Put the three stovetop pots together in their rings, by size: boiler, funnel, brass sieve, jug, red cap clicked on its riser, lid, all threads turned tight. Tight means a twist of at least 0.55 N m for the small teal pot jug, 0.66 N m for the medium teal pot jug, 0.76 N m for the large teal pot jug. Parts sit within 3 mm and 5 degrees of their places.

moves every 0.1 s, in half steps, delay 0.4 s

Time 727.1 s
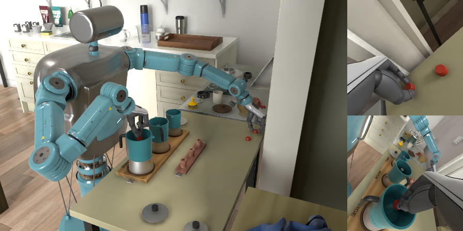C525 R464639507500600500564500577000t515540625i517552626m507544574e407626444 L593678582500600500409500542008t515469624i515437625m507455562e514611632

R500522500t501512497i501491497m500500497
R497528499t501511497i501493497
R499532498t501510497i500495498
R498534496t502511497i501494498
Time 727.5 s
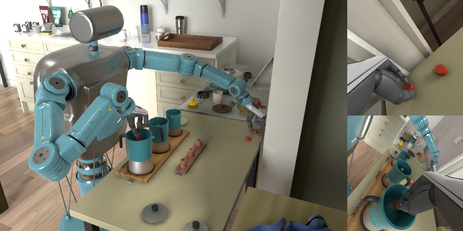C525 R464639507500600500564500577000t515539625i517549625m507544571e406627444 L593678582500600500409500542008t515469624i515437625m507455562e514611632

Rt502513496i501493498
Rt502514495i502492497
Rt502515495i502492497
R498530496t502516495i502490496m500500499 L502498499
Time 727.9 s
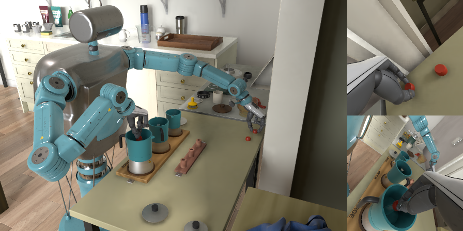C525 R464639508502600500564499577000t514537625i517548624m507544568e406627444 L593678582500600500409500542008t515469624i515437625m507455562e514611632

R497516499t501517494m500500498 L502486499500502500500
R496498497i501489495 L502466499500506500500
R499470494499502503500t500509497i499496498m500500501 L497436499500516500500
R508444485500506500500t500493499i496511501m500500505 L489414501500526500500
